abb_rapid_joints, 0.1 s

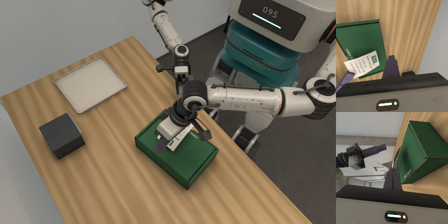R joints 24 55 -66 125 137 24 7, 470 -58 146, 76 64 -14, -19 1 -98, 0. L joints 92 4 -92 58 84 -72 -36, 625 -33 171, 28 -17 -94, 96 -1 29, 0. Torso joints 364. Base. Camera 903 188 947, -43 -31 -85, -64 77 4
T_ROB_R: MoveAbsJ [23.9,55.0,-65.7,124.6,136.8,24.0,7.0], vmax, fine, tool0;
T_ROB_R: g_MoveTo 0.3;
T_ROB_L: MoveAbsJ [91.8,4.0,-91.9,58.3,84.4,-71.8,-36.2], vmax, fine, tool0;
T_ROB_L: g_MoveTo 0.0;
Set_torso [363.7];
Set_base [0.0,0.0,0.0];

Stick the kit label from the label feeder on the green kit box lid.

T_ROB_R: MoveAbsJ [24.1,55.0,-65.7,124.6,136.9,23.9,7.0], vmax, fine, tool0;
T_ROB_R: g_MoveTo 0.2;
T_ROB_L: g_MoveTo 0.2;
Set_base [0.3,0.0,0.0];
